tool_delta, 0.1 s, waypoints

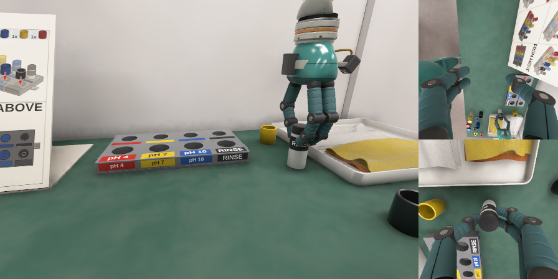R 163 113 342, 1 100 0, 21 0 -98, 24, tips 0 -21 145, 12 20 146, -12 19 146. L -299 -153 117, -1 100 0, -20 0 98, 64, tips 0 41 145, 12 -40 147, -12 -40 147. Base. Head -12 20. Camera 999, 0 34 94, 100 0 0

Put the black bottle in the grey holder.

R496496475500500499486t500511497i500492498m500492498 L500500500500500500501t500500500i500500500m500500500 B500500500 E501500
